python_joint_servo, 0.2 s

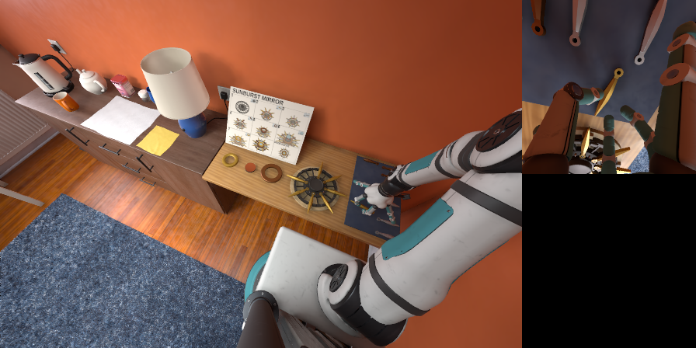R joints 14 30 125 1 25 -157, 462 -100 47, 0 0 -100, -80 60 1, 38, tips 0 -27 146, 113 -37 129, 16 22 147, -16 22 147, -109 -35 133. Torso joints 710. Base. Camera 3 213 830, 46 20 -87, 40 -91 0
arm.servo_j([0.247, 0.532, 2.185, 0.010, 0.429, -2.749])
arm.gripper.move(0.038)
arm.move_thumb(0.000, -0.027, 0.146)
arm.move_index(0.113, -0.037, 0.129)
arm.move_middle(0.016, 0.022, 0.147)
arm.move_ring(-0.016, 0.022, 0.147)
arm.move_little(-0.109, -0.035, 0.133)
torso.move(0.710)
base.move(0.000, 0.000, 0.000)

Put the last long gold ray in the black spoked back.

arm.servo_j([0.248, 0.546, 2.183, -0.001, 0.415, -2.762])
arm.move_middle(0.015, 0.022, 0.147)
arm.move_little(-0.113, -0.037, 0.129)
